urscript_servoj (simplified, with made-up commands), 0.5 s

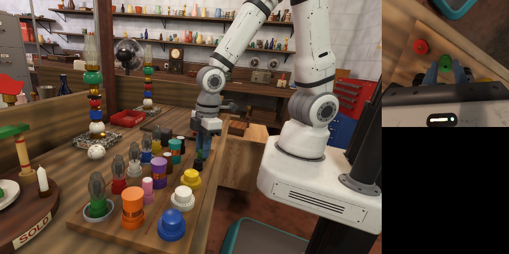R joints -36 17 135 1 28 166, 348 214 55, 0 0 -100, -77 64 0, 30. Torso joints 384. Camera 167 747 340, 37 -86 -35, -90 -42 9
servoj([-0.6355, 0.2900, 2.3594, 0.0106, 0.4929, 2.8914])
rq_move(185)
set_torso([0.384])

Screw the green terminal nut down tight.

servoj([-0.6367, 0.2913, 2.3572, 0.0039, 0.4969, 2.5953])
rq_move(176)
